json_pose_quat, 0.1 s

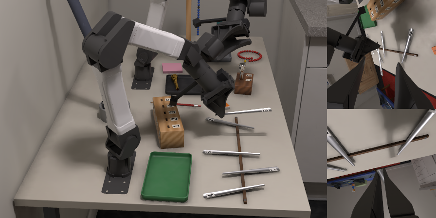R 337 -121 89, 65 6 -76, -2 100 6, 8. L 323 85 199, -17 -80 -58, 41 47 -78, 55. Camera 269 -1410 815, -7 87 -48, 100 7 -1
{"right": {"position": [0.337, -0.121, 0.089], "rotation": [0.347, 0.002, 0.937, 0.032], "gripper": 0.008}, "left": {"position": [0.323, 0.085, 0.199], "rotation": [0.024, 0.228, 0.858, -0.460], "gripper": 0.055}}

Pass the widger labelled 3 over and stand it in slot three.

{"right": {"position": [0.329, -0.122, 0.098], "rotation": [0.377, -0.051, 0.923, 0.056], "gripper": 0.000}}
